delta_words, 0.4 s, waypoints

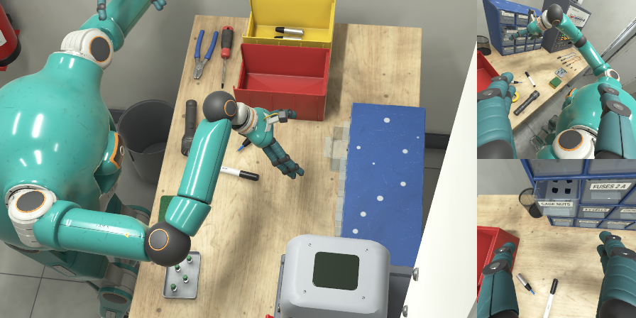R 1 1536 960, 63 77 8, 2 9 -100, 126, tips 0 -75 146, 12 74 147, -12 74 147. L -358 1375 1245, 36 38 -85, -81 -34 -49, 126, tips 0 75 145, 12 -74 147, -12 -74 147. Camera 2654, -7 86 51, 100 8 0

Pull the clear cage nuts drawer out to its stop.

R right 32 up 3 away 3 tipnear 6 cw 10 tipright 11t500502500i500498500m500498500 L right 0 tipaway 0
